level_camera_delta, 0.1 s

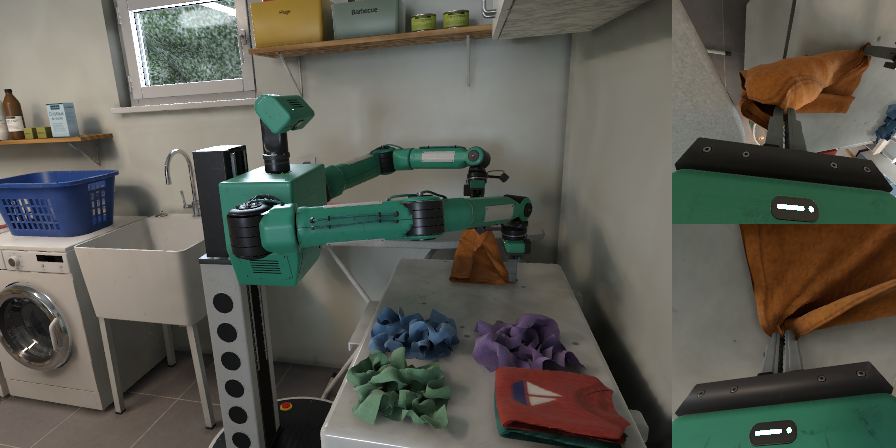R 483 534 1258, 1 100 1, 23 -1 97, 4. L 457 422 1528, -11 93 -36, -25 -37 -89, 4. Base. Camera 551, -2 26 97, 100 6 0

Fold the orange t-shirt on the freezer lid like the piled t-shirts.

R500503499500500500504 L500500500500500500499 B500500500
